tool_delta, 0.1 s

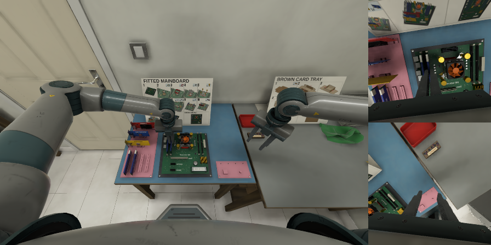R 330 547 305, 0 100 0, 71 0 -71, 50. L -74 658 382, 0 100 0, 100 0 1, 5. Base. Head 0 52. Camera 720, 0 79 61, 100 0 0

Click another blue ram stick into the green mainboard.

R500499500 L500500512500500500495
